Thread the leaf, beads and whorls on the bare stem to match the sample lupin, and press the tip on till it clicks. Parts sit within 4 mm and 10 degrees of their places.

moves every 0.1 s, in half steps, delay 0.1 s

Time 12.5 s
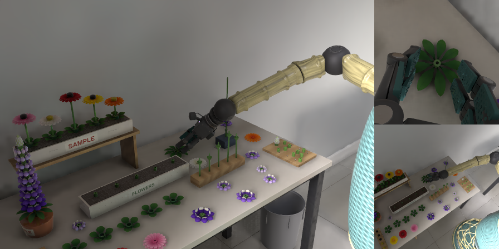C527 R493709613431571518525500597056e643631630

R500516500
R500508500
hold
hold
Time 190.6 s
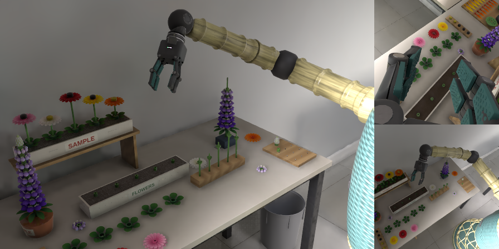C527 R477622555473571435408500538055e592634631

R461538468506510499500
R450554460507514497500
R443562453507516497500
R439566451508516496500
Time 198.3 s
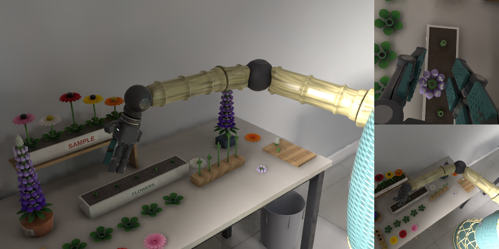C527 R440676534461590483458500591041e567630607

R573460570499504497500
R574460573499504497500
R575460571499504497500
R573460570498504499500
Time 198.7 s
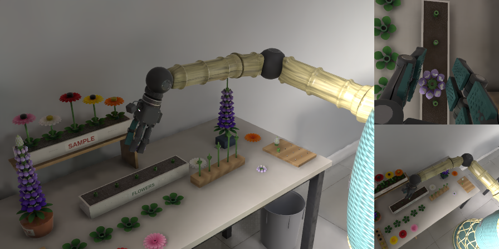C527 R456668549460590484461499592041e583626622

R572460572499504497500
R572460572499504497500e577488554
R572460572501504498500e577494551
R574460573501506498500
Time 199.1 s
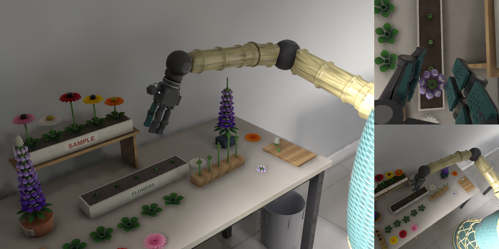C527 R472659565460590485465500593041e600623634

R575460571
R573460570498504499500
R572460572498504499500
R574458573501504498500e584496534
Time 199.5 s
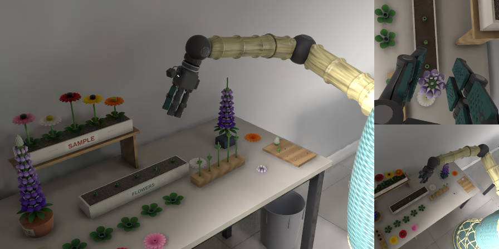C527 R487650580459590486468500595041e618620644

R575458571501504498500e582498530
R572460572501506498500e579498526
R572460572499506497500e579498523
R572460572498504499500e577500519
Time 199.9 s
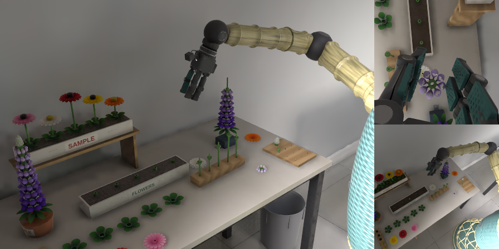C527 R503641596459590488472499596041e636620650

R571460569500504500500e576500516
R568464567501504498500e573502514
R559472558
R547482547501502498500
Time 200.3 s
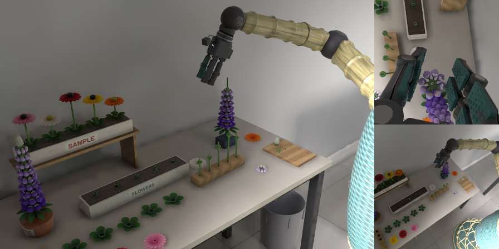C527 R519633611458590489475500597041e652621653

R532490532
R517494517
hold
R500500500
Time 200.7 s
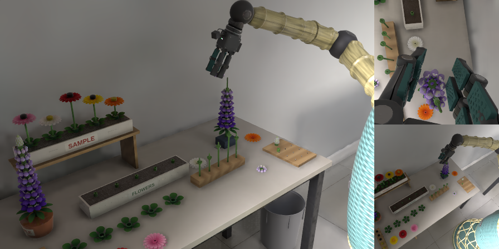C527 R525631617459591490475500597041e657621654

hold
hold
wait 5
R503500502
R510500510
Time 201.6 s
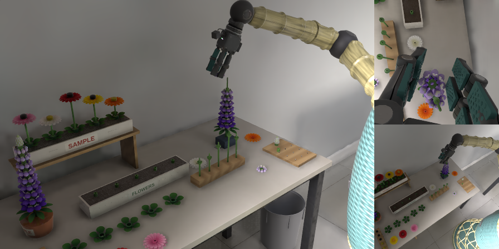C527 R525632618459591490475499597041e657621654

R521500519
R528502527
R530506530498500499500
R529508528
